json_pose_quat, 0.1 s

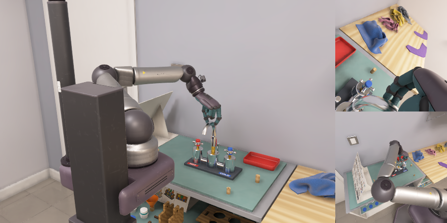R 527 -22 253, -1 -1 -100, 6 -100 1, 14, tips 15 31 124, 24 61 125, 5 59 125, -10 43 56, -22 41 51. Base. Camera -608 -609 724, 77 56 -32, 58 -81 -1
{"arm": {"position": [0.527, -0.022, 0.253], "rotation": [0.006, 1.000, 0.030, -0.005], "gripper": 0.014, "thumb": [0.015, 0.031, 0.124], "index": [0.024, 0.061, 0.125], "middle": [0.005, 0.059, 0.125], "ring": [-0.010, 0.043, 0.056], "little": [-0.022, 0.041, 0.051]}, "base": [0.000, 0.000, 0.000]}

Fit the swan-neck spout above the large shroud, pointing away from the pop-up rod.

{"arm": {"position": [0.526, -0.023, 0.234], "rotation": [0.005, 1.000, 0.030, -0.006], "gripper": 0.000, "thumb": [0.017, 0.051, 0.117], "index": [0.022, 0.052, 0.122], "middle": [0.005, 0.048, 0.120], "little": [-0.021, 0.041, 0.052]}}
